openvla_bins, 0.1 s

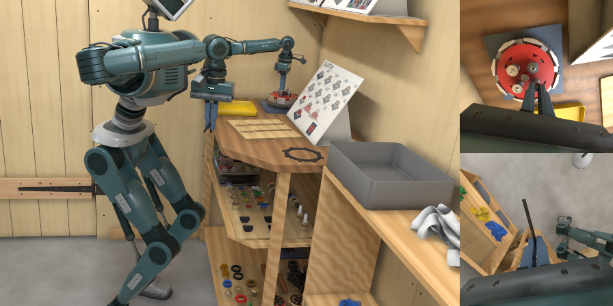R -53 -78 1228, -8 93 35, -98 -13 13, 4. L 249 -314 2138, -8 94 34, -26 31 -91, 8. Base. Camera 1388, 7 -93 -35

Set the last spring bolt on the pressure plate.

128 128 128 128 128 128 1 128 128 128 128 128 129 0 128 128 128
